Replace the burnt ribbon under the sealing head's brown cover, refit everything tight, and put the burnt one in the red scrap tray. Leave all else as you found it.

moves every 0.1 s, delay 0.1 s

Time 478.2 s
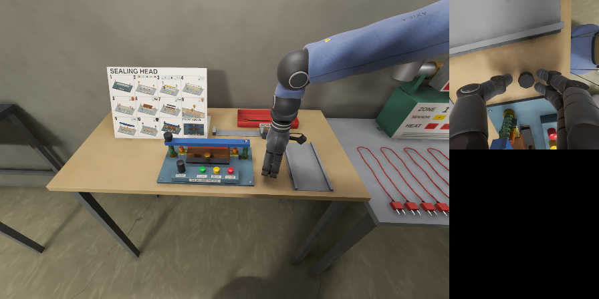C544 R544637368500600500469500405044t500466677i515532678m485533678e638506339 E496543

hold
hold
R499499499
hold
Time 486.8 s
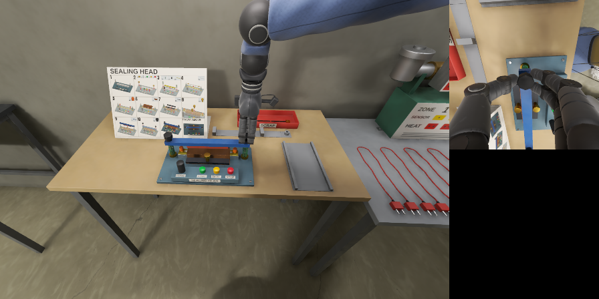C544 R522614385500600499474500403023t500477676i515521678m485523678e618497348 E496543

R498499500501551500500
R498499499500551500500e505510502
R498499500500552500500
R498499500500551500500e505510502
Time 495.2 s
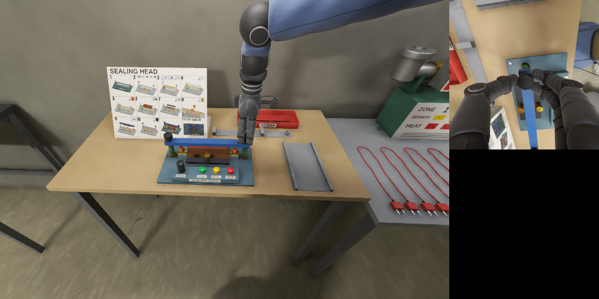C544 R522615385500600500468500405023t500477676i515523678m485523678e617493346 E496543

R498498499500550500500
R498498499500549500500e504510503
R498498499500549500500
R498498499500549500500e505509502
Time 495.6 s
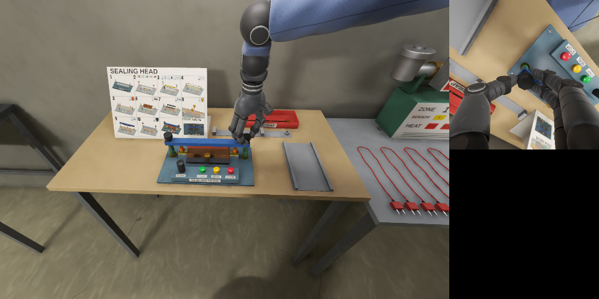C544 R522614385500600500414500449023t500477676i515522678m485523678e619498348 E496543

R498498499500550500500
R498498499500550500500e504509502
R498498499500549500500
R498498499500549500500
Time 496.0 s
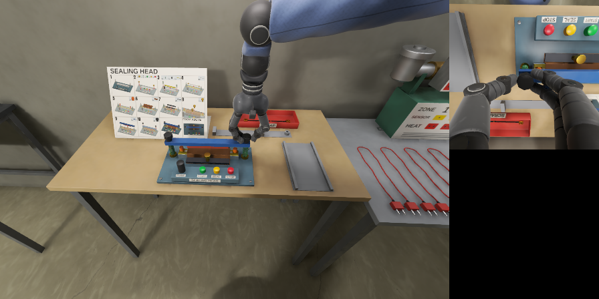C544 R522614384500600499402500519023t500477676i515522678m485523678e620501349 E496543

R498498499500550500500e504509502
R498498499501549500500
R498498498501543500500e498491497
R498498499500536500500e492474492
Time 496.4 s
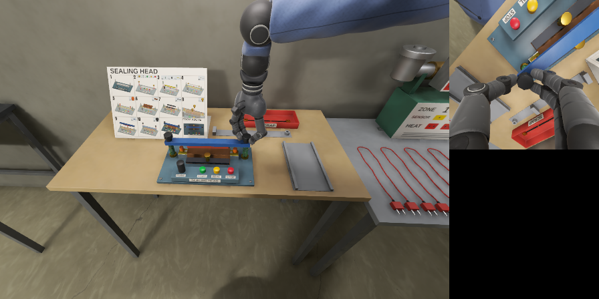C544 R522615384500600500438500579023t500477676i515522678m485523678e621504350 E496543

R498498499500526500500e492476492
R498498499500517500500
R499498499500509500500
hold
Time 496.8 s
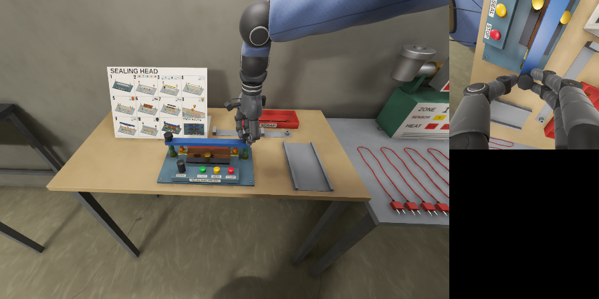C544 R522614384500600500475500597023t500477676i515522677m485523678e619496347 E496543

hold
R499498499500498500500t500510497i500493498m500493498
R499498499500495500500t500504499i500497499m500497499
R499498499501487500500t500499500i500501500m500501500
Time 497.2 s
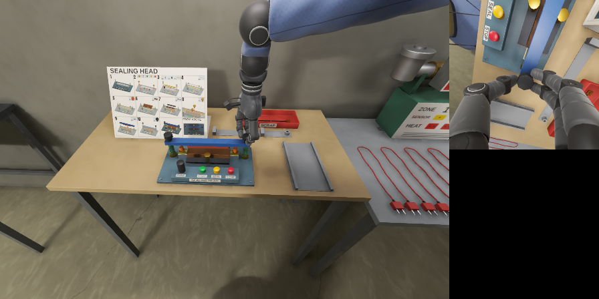C544 R522614384500600500477501597023t500477676i515522678m485523678e619496347 E496543

R499498499501478500500t500498500i500502500m500502500e501497498
R500499499500466500500t500497500i500503500m500503500
R500499500500456500500e499493497
R500499500500451500500
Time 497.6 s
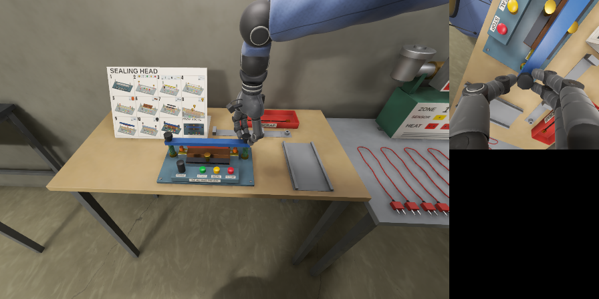C544 R522614384500600500448500586029t500474677i515524678m485525678e618495347 E496543

R500498500500450500500i500501500m500501500e497491497
R500499500500450500500
R499498500500450500500t500499500i500501500e497492497
R499499500500450500500
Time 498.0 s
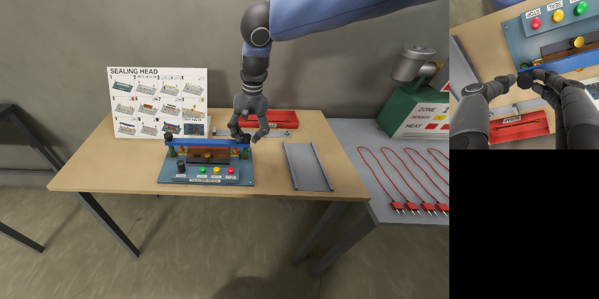C544 R522615384500600500405500530031t500473677i515526678m485526678e617491345 E496543

R498498501500451500500e495491497
R499499500500450500500
R498498500501450500500e495490497
R498498500501450500500
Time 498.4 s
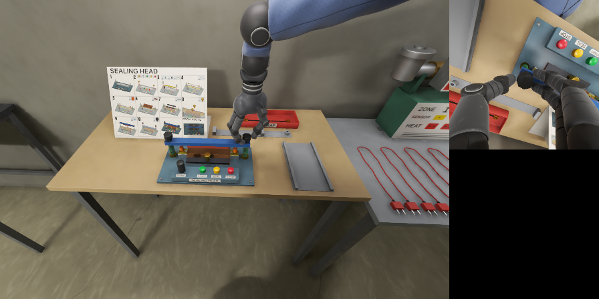C544 R522614385500600500409500459032t500472677i515526678m485527678e615487344 E496543

R498498500500450500500e494491497
R498499499500450500500
R498499499500450500500e493491497
R498499499500451500500
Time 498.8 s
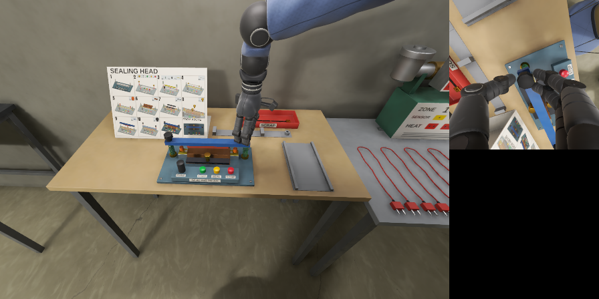C544 R522614385500600500460500408033t500472677i515526678m485527678e612482342 E496543

R498499499500450500500e492490497
R497498499501450500500
R498498498501450500500e493489496
R498499498500450500500
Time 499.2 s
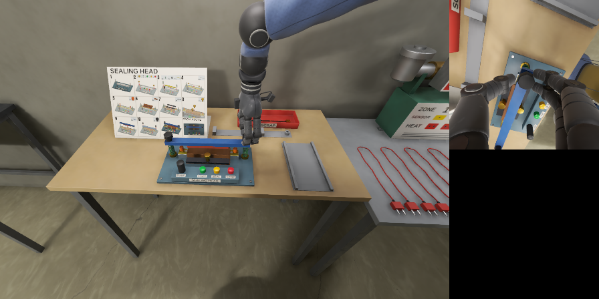C544 R521614385500600500531500405033t500472677i515527678m485527678e608477341 E496543

R498499498500450500500e492490496
R498499498500450501500
R499498497500451500500e493490495
R499498497500451500500
